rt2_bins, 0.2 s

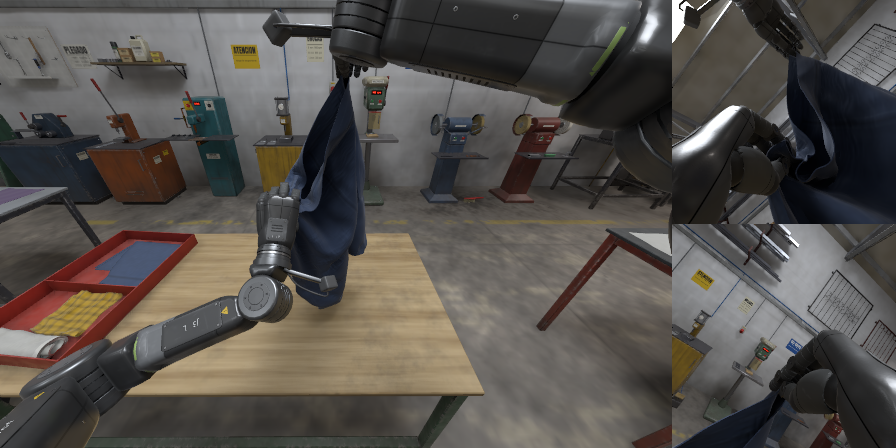R 617 -19 1510, 78 0 -62, 62 0 78, 0, tips 11 50 122, 22 48 125, 2 54 128, -13 47 122, -28 49 109. L 533 94 1273, 99 6 -10, -11 14 -98, 0, tips 12 -51 119, 22 -58 126, 2 -57 126, -12 -50 122, -28 -52 109. Base. Camera 83 0 1496, 84 -1 -54, -1 -100 0

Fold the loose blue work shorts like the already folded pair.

0 127 120 123 127 131 129 255 128 128 128 128 128 128 128 128 128 128 128 128 128 128 128 132 133 137 138 148 118 255 128 128 128 128 128 128 128 128 128 128 128 128 128 128 128 128 128 128
